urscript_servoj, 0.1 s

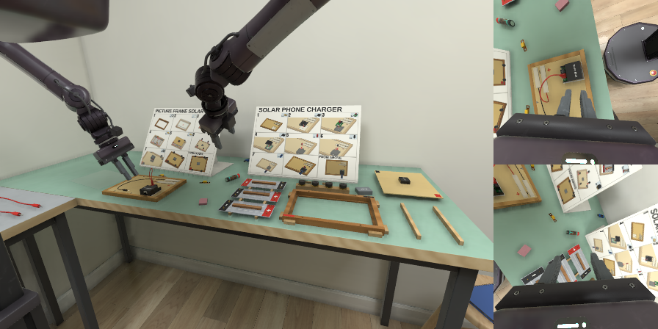R joints 65 56 -109 119 -8 -51 40, 469 -135 206, 65 15 -74, 74 -36 57, 57. L joints 68 55 -120 96 -21 -4 -165, 409 198 79, 16 -38 -91, -93 26 -27, 17. Torso joints 944. Base. Camera -213 -442 356, 90 31 -31, 32 -95 -4
servoj([1.1278, 0.9809, -1.9101, 2.0735, -0.1426, -0.8906, 0.6900]) # right
rq_move(122) # right
servoj([1.1820, 0.9612, -2.0989, 1.6841, -0.3706, -0.0773, -2.8841]) # left
rq_move(216) # left
set_torso([0.944])
set_base([0.000, 0.000, 0.0000])

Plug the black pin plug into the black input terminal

servoj([1.1276, 0.9798, -1.9092, 2.0721, -0.1441, -0.8903, 0.6911]) # right
servoj([1.1054, 1.0128, -2.0628, 1.5265, -0.2861, 0.2837, -2.8577]) # left
set_base([0.000, 0.000, 0.0001])
